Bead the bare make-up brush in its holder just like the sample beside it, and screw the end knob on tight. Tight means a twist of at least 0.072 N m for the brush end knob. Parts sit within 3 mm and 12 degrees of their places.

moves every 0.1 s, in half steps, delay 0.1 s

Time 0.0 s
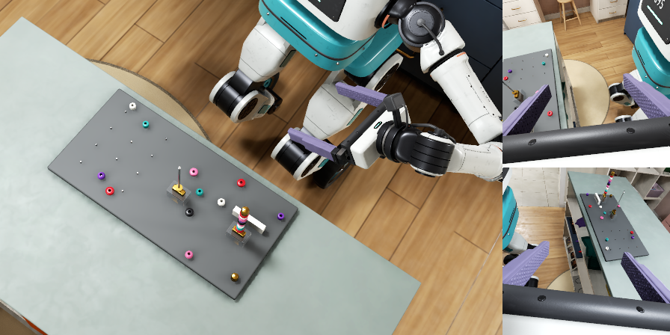C566 R470769489543557430419490442128e476771589 L564777405441558557568496573128e660782388

hold
R500496500 L500496500
R500486500e500486500 L500484500e500486500
R500470500e501468502 L500470500e501468502
R500458500e500458500 L500458500e500458500
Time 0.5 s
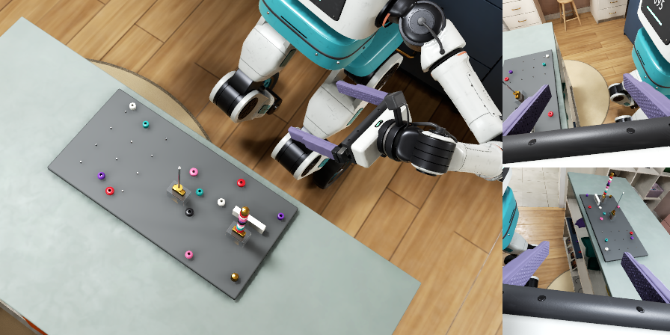C566 R470766489543557430419490442128e475770589 L564774405441557557568496573128e660781388

R500450500e496458495 L500450500e495458496
R500450500e496460495 L500452500e495460496
R500454500e498460497 L500456500e496460498
R500460500e500460500 L500458500e499460498
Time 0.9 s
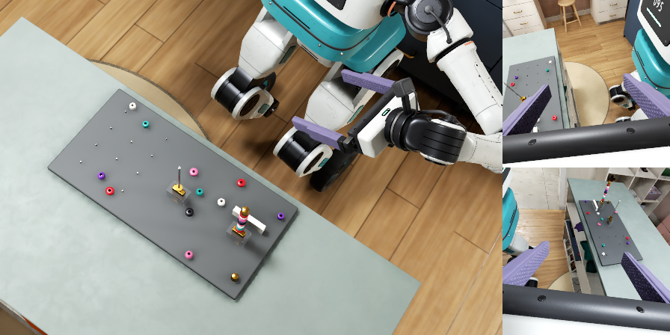C566 R470755489543557430419490442128e475761588 L564764405441558557568496573128e659772388

R500462500e501460502 L500460500e500460500
R500462500e501460502 L500462500e501460502
R500460500e501460502 L500462500e501460502
R500460500e500460500 L500460500e500460500
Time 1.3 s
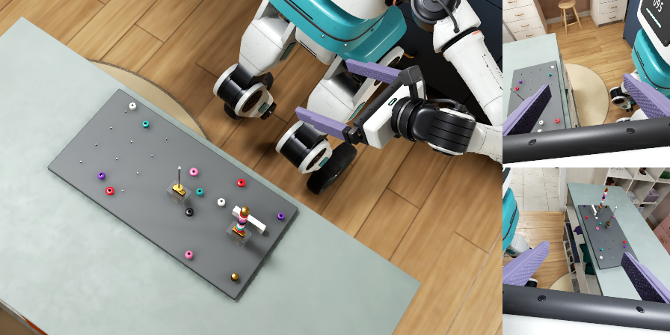C566 R470747489543557430419490442128e475752588 L564755405441558557568496573128e659763388

R500462500e501460502 L500462500e501460502
R500464500e502460503 L500466500e504460502
R500472500e506458508 L500472500e509460506
R500486500e505474506 L500486500e508474504
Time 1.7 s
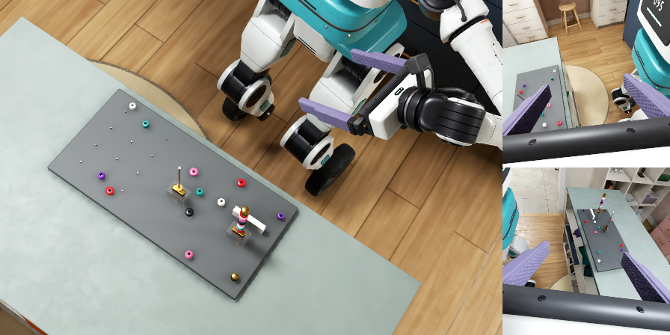C566 R470738489543557430419490442128e475743589 L564746405441558557568496573128e659754388

hold
L500500500
hold
hold
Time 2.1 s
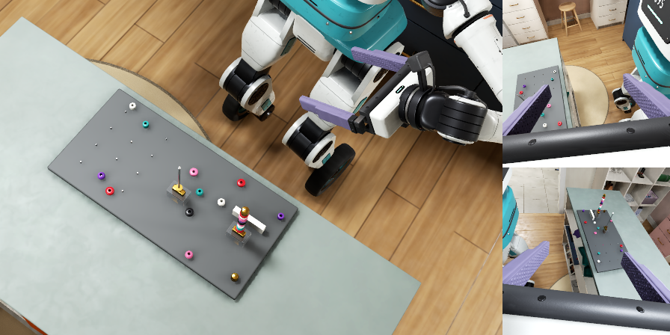C566 R470737489543557430419490442128e476740589 L564746405442558557568496573128e661751389

hold
L497500500
L489506495502496496500
L475514489506490491500
L460524482509482486500
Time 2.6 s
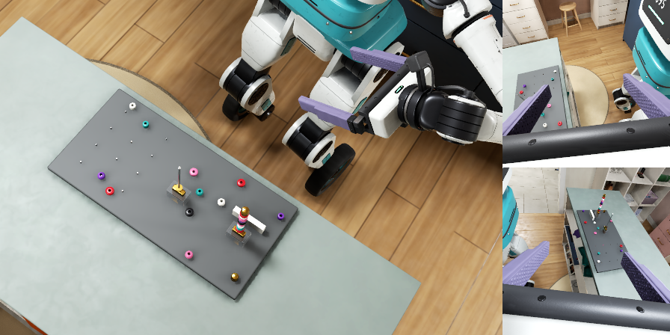C566 R470737489543557430419490442128e476740589 L563746405442558557567495574128e660751388

L445534478511476482500
L430540479511472477500e450508479
L416546480510468473500e438502476
L406552480509464469500e428500476
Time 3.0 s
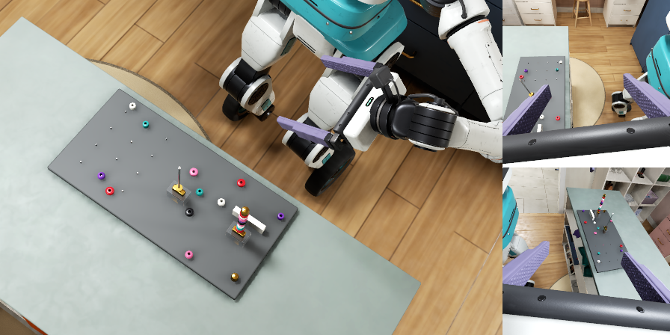C566 R470737489543557430419490442128e476740589 L551753401441562552552480583128e651754384

L395556482506458468500e419494477
L389558484500456470500e414486481
L386554487496454474500e408478486
L387548488490450475500e402470492
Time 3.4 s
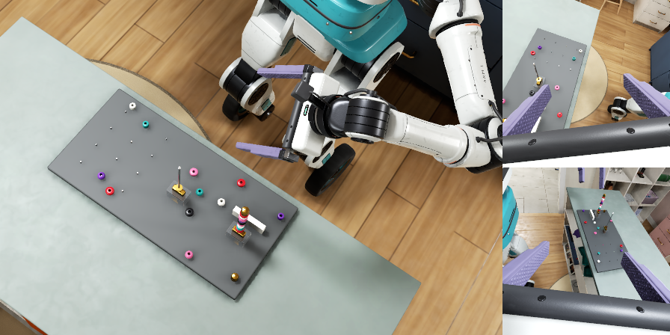C566 R470737489543557430419490442128e475740589 L529765397444573538520467592128e632752379

L391540490484450482500e407460498
L397532488479452488500e409450504
L404520484475454496500e415446513
L411506483472458503500e426448517
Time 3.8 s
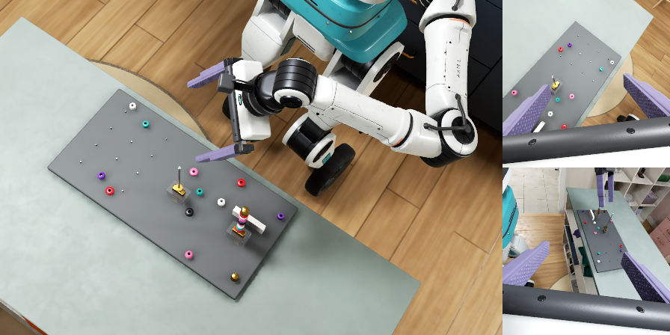C566 R470737489543557430419490442128e476740589 L505775394447584510480476595128e611744378

L421494483471464508500e434450521
L432488485474470512500e445450523
L445484486478476514500e455456523
L455480489479484513500e465466520
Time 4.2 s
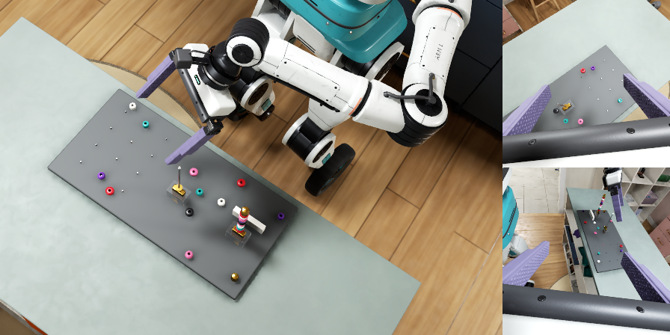C566 R470737489543557430419490442128e475740589 L488775390446581479455493589128e595732383

L469482491484488512500e475476516
L479488495490492507500e485484511
L492494499495498504500
L497498500
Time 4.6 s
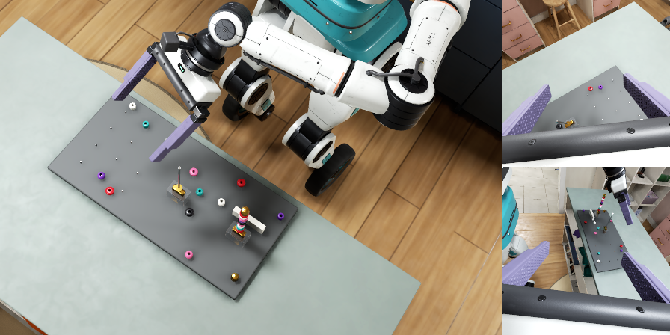C566 R470737489543557430419490442128e475740589 L480771388443574464446500584128e589726386

hold
hold
L500504500500500500460
L496516498500500500460
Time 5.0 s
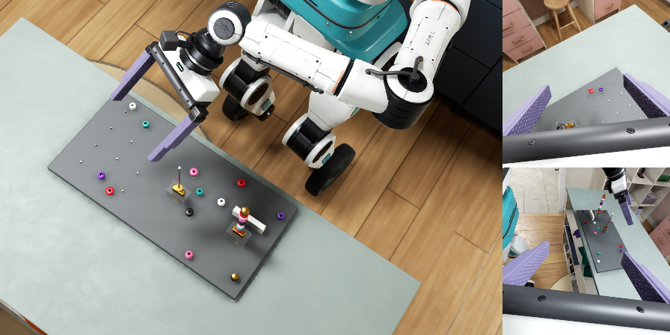C566 R470737489543557430419490442128e475740589 L480771388442573463447500585128e589726386

L491532494500500500460
L479558488501498502500
L471580484501496502460
L467592482500494500460
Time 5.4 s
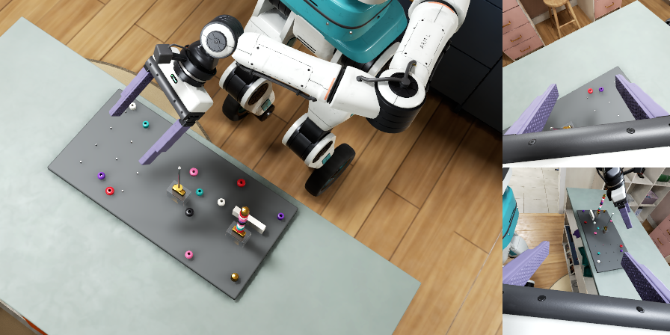C566 R470737489543557430419490442128e475740589 L476781386442573463446499584090e587730386

L467598482500494500460
L467598482500494500460e464548519
L467598479498492501460e465548523
L469594481498494501468e464552526
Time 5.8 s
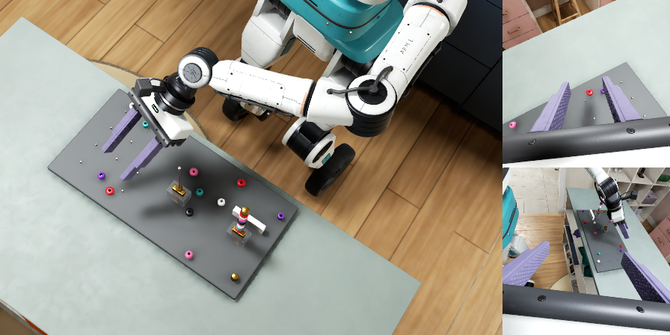C566 R470737489543557430419490442128e475740589 L469802382445573460441500581048e579741389

R500500500 L471588484500494500500e473550527
L479566488e479536523
L487542492
L494518495
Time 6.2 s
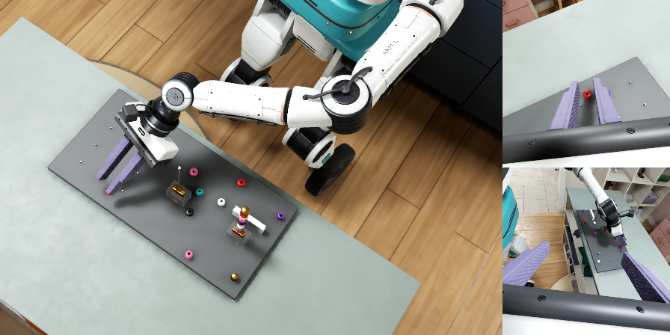C566 R470737489543557430419490442128e475740589 L464819379446573458439500579025e572752395

hold
L500500500
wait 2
L500504500
L502508499
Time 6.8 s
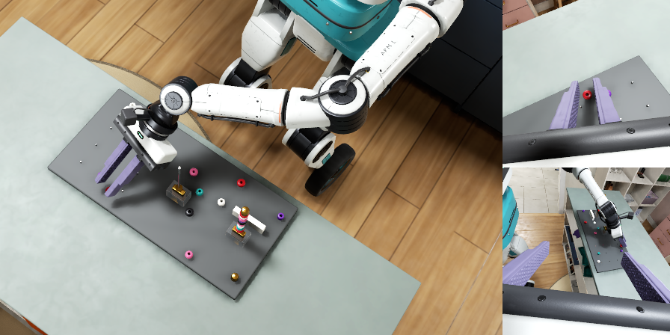C566 R470737489543557430419490442128e475740589 L463821378446573458439500579025e572753396

L502510499
L500508497
L500508500
L500510500
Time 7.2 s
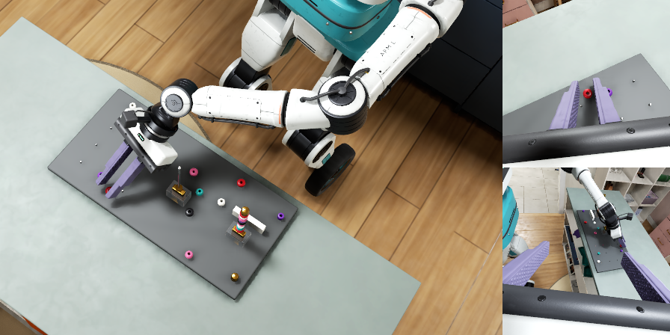C566 R470737489543557430419490442128e475740589 L463823378446573458439500579025e572754396

L500510500
L500510500
L500510500
L500510500
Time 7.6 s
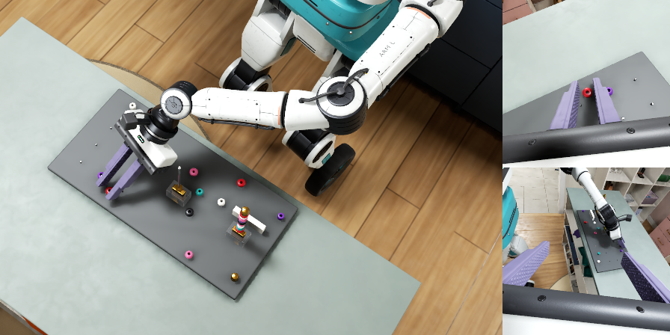C566 R470737489543557430419490442128e475740589 L463825378446573458439500579025e572755397

L500508500
L500506500
L500504500
L500504500
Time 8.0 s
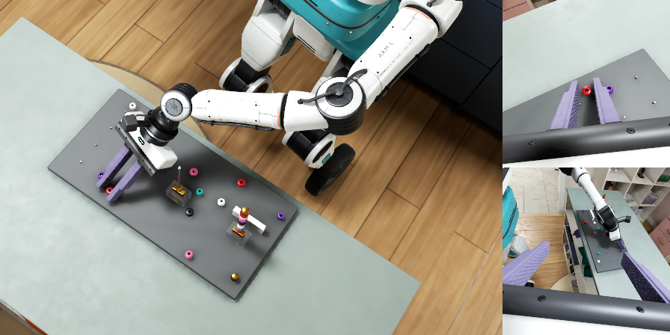C566 R470737489543557430419490442128e475740589 L463827378446573458439500579025e571756397

L500506500
L500508500
L500500500
hold
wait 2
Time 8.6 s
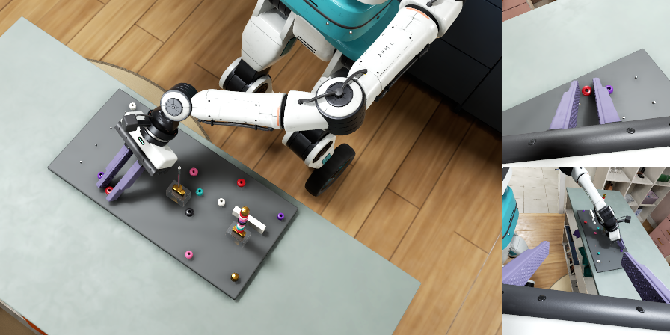C566 R470737489543557430419490442128e475740589 L463827378446573458439500579025e571756397

hold
hold
L500500500498500501500
L500500500498500501482
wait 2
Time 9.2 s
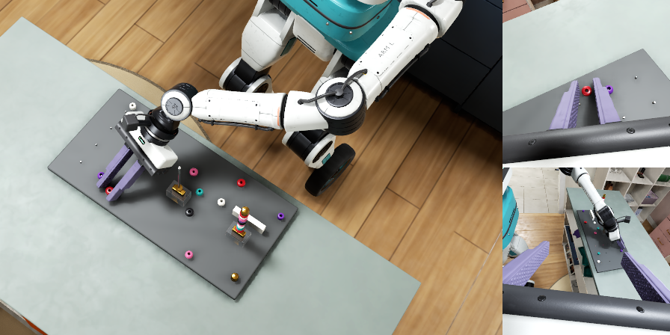C566 R470737489543557430419490442128e475740589 L463827378446573458439500579024e572757397

hold
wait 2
L500486500
L503470500
L512448506
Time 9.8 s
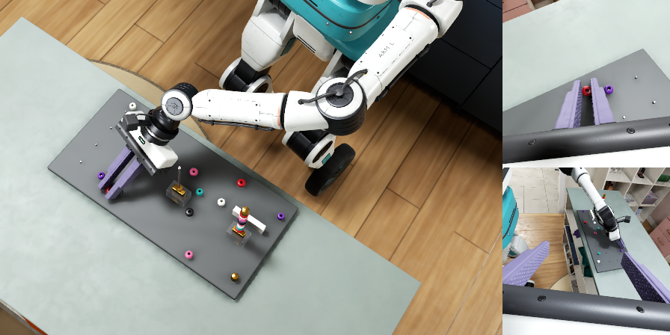C566 R470737489543557430419490442128e475740589 L463826378446572458439500579016e572756397

L522432513
L536424518500500500500
L549426523
L559430526500502500500
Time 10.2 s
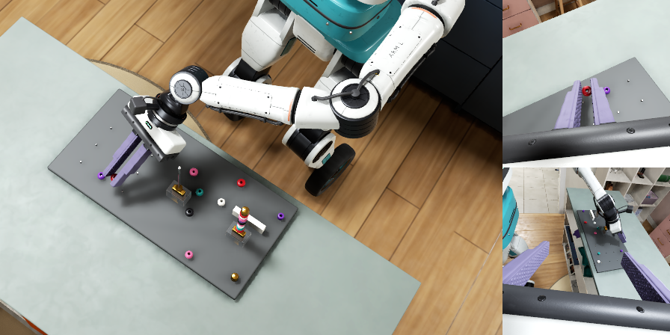C566 R470737489543557430419490442128e475740589 L468812381445572458439500579016e577749392

L563434526e550452471
L567436523502502499500
L570438518500504497500
L571446505500506497500
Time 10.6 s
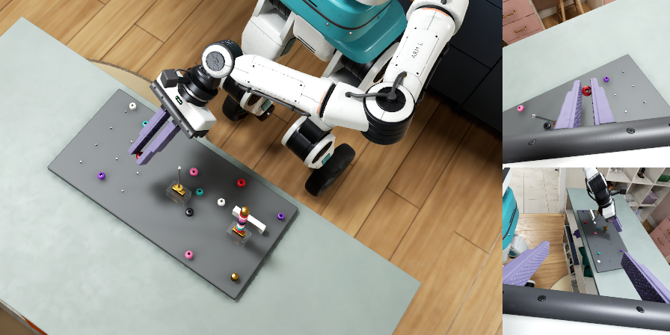C566 R470737489543557430419490442128e475741589 L482797387444572459440500580016e588739385

L569456492502508499500
L565470477502508499500
L560480466502506499500
L544492468500504500500
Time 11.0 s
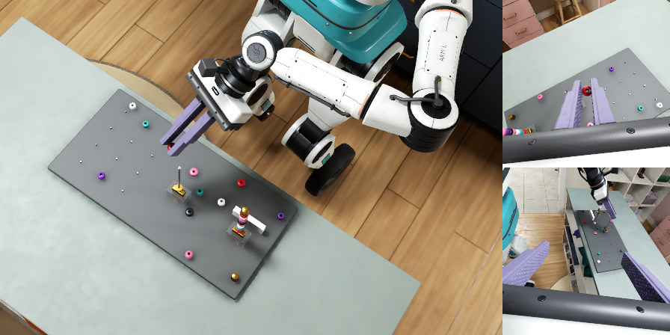C566 R470737489543557430419490442128e475740589 L497786385442572462445500583016e604734380

L527498476
L512502486
hold
hold
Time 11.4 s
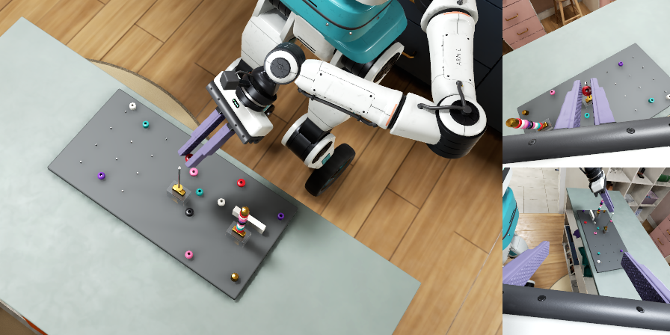C566 R470737489543557430419490442128e475740589 L504785380441572463446500584016e614735378

hold
L489498495e491490501
L480498490
L479500488
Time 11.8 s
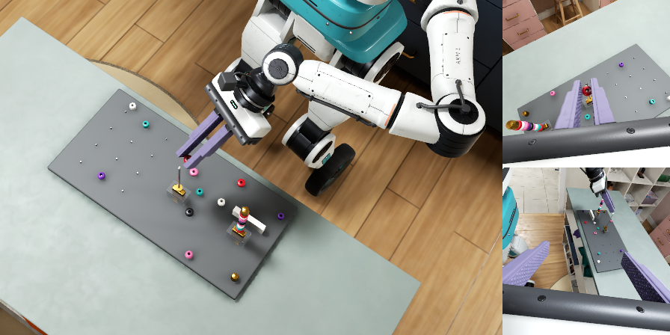C566 R470737489543557430419490442128e475740589 L502785379441572463446500584016e613734378

L482504489
L490506493
L496506498
L499506498
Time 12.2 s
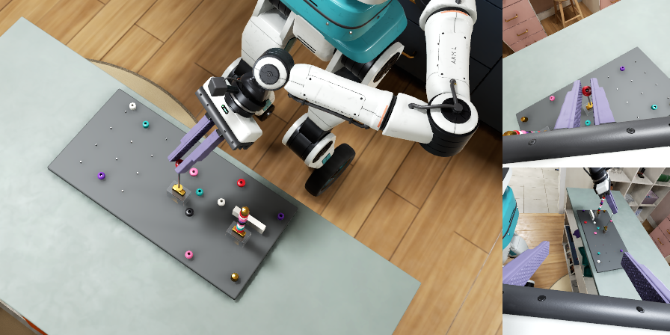C566 R470737489543557430419490442128e476740589 L499786377442572463446500584016e610734379

L499510498
L500514500
L500518500
L500528500
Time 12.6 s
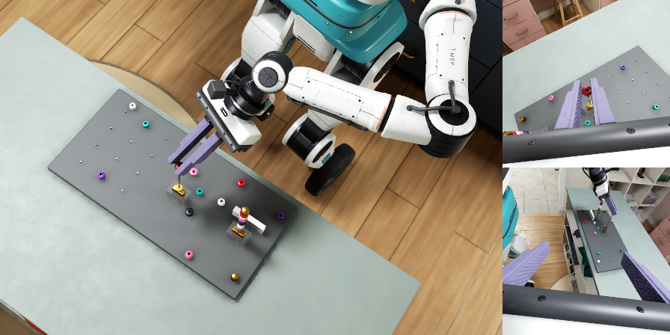C566 R470737489543557430419490442128e476740589 L499789377441572463446500584016e610735379

L500538500
L500548500
L500554500
L500558500
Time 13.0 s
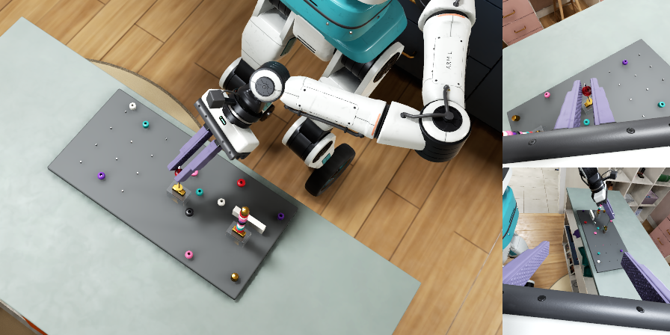C566 R470737489543557430419490442128e475740589 L499798377442572463446500584016e609740378

L500556500e496522501
L500550500
L500542500
L500532500
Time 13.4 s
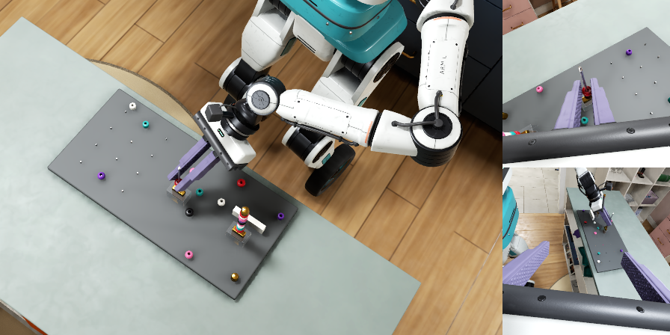C566 R470737489543557430419490442128e475740589 L499808377441572463446500584016e608745378

L500522500500500500515
L501512502499500498514
hold
hold
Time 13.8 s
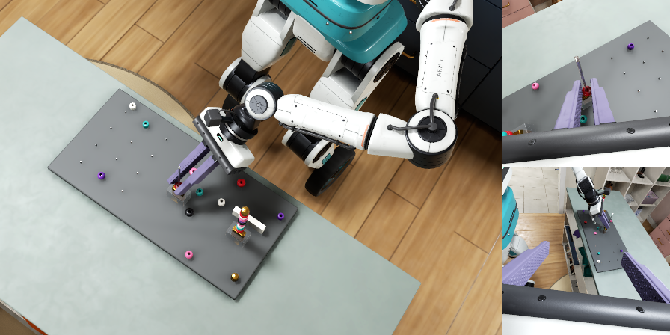C566 R470737489543557430419490442128e475740589 L499814377442572463446500584016e608748379

hold
hold
hold
hold
hold
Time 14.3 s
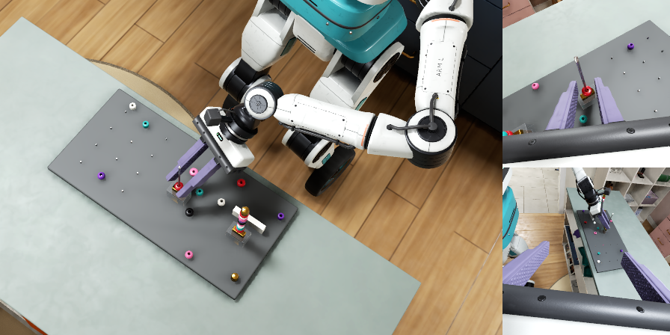C566 R470737489543557430419490442128e475740589 L499813377442572463446501584030e607748379

hold
L508496504
L520494510
L533492518502502499500
L542492524502504499503
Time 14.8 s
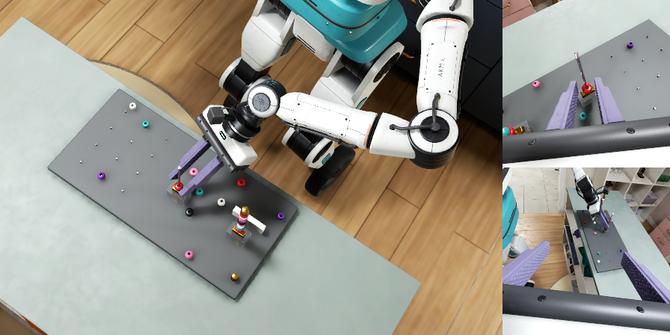C566 R470737489543557430419490442128e475740589 L501813378442572462446501584030e609748378

L539502516503506498500
L528514504504508495500e528494497
L517528493504510492496e520494497
L509536489504512492500e512498499
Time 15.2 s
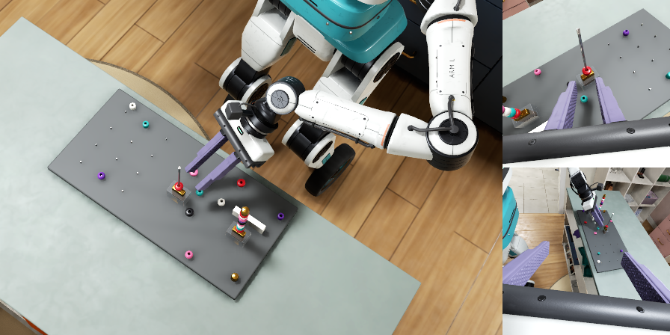C566 R470737489543557430419490442128e476740589 L509813382442574466450500587033e617747378

L503536490504510495500
L498526494500504497506
L498514497
L499504498500500500500
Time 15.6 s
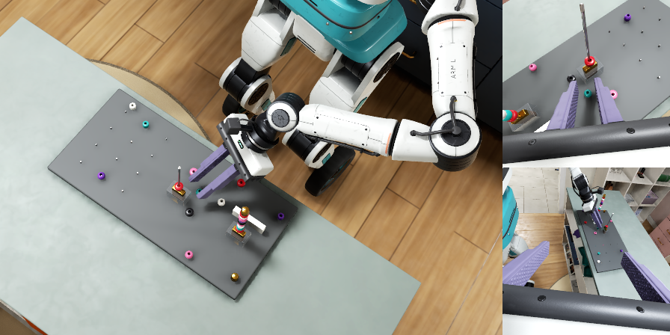C566 R470737489543557430419490442128e476740589 L510820380443577472456500590029e618748378

hold
hold
hold
hold
L498508501
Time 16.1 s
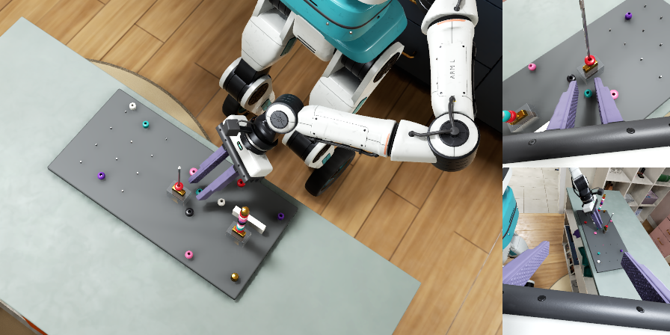C566 R470737489543557430419490442128e476740589 L510821379443577472456500590029e618748378

L498516501
L500522500
L500522500
L500516500
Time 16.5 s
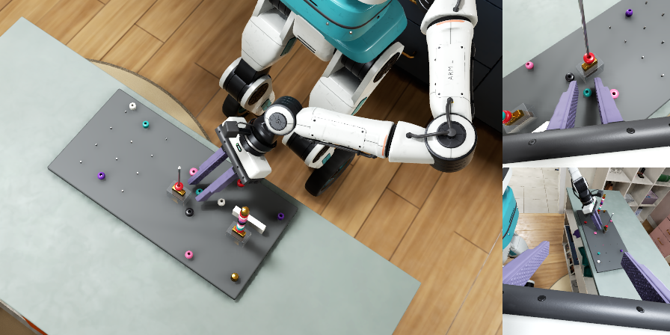C566 R470737489543557430419490442128e476740589 L510824379443577472456500590029e617750378

L500510500
L500506500
hold
hold
